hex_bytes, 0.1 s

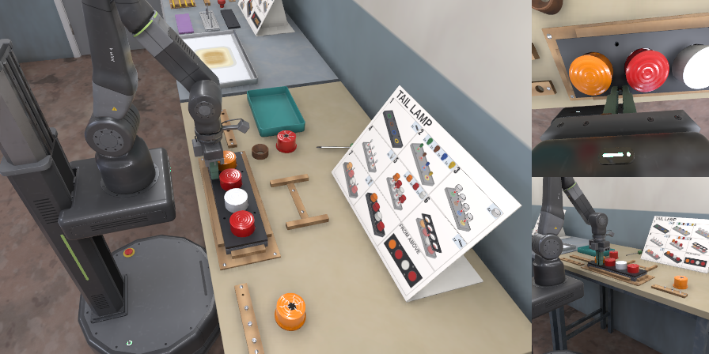R -140 712 770, 0 100 0, 26 0 -97, 8. Base. Camera 760, 0 69 73, 100 0 0

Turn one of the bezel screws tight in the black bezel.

800800800800800800D6E800800800
